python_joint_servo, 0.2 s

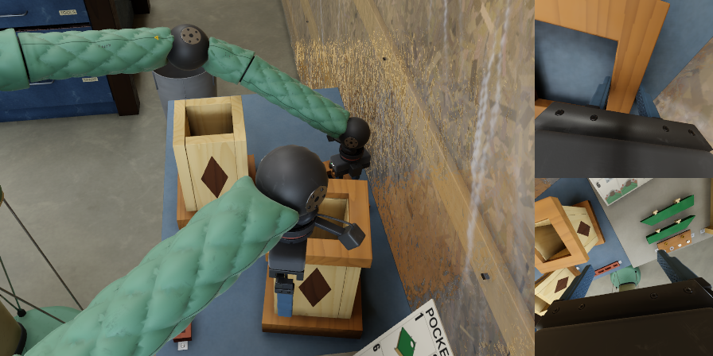R joints 104 36 -90 86 -80 98 -129, 871 -172 512, 0 0 -100, 0 -100 0, 110. L joints 81 34 -114 46 105 -64 -51, 993 471 27, 0 0 -100, 88 48 0, 43. Torso joints 712. Camera 901 -590 1175, -10 67 -73, 99 12 -2
right.servo_j([1.811, 0.633, -1.577, 1.508, -1.393, 1.712, -2.253])
right.gripper.move(0.110)
left.servo_j([1.416, 0.593, -1.986, 0.809, 1.832, -1.114, -0.887])
left.gripper.move(0.043)
torso.move(0.712)

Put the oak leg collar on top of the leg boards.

right.servo_j([1.811, 0.634, -1.577, 1.511, -1.393, 1.712, -2.252])
left.servo_j([1.455, 0.609, -2.014, 0.848, 1.848, -1.120, -0.881])
left.gripper.move(0.033)
